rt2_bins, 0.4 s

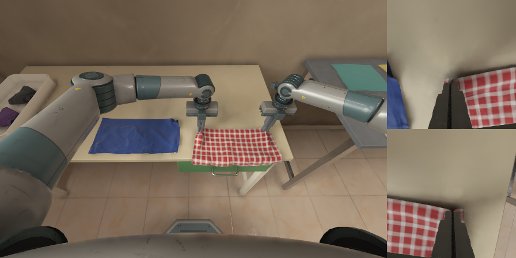R 595 -348 836, 0 0 -100, -1 -100 0, 2. L 595 -35 834, -1 0 -100, -1 -100 0, 2. Base. Head 0 55. Camera 129 -2 1501, 57 0 -82, 0 -100 0

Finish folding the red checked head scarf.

0 152 127 123 128 128 128 255 152 128 123 128 128 128 255 128 128 128 128 128
